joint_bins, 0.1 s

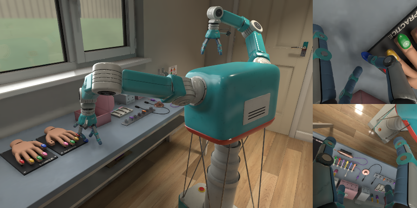R joints 126 68 -68 109 133 -106 -12, 328 -186 372, 0 0 -100, 0 100 0, 126, tips 0 -73 123, 72 0 123, 0 72 123, -72 0 123. L joints 52 110 -72 106 96 -56 -58, 364 590 31, 12 9 -99, -34 94 4, 19, tips 0 16 123, 90 0 114, 0 -16 123, -96 0 108. Torso joints 302. Base. Camera -557 834 560, 76 -53 -37, -57 -82 0

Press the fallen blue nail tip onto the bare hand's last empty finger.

128 128 128 128 128 128 128 255 128 128 128 128 128 128 128 128 128 128 128 128 128 128 128 128 128 129 128 39 128 128 128 128 128 128 128 128 128 128 128 128 128 128 128 128
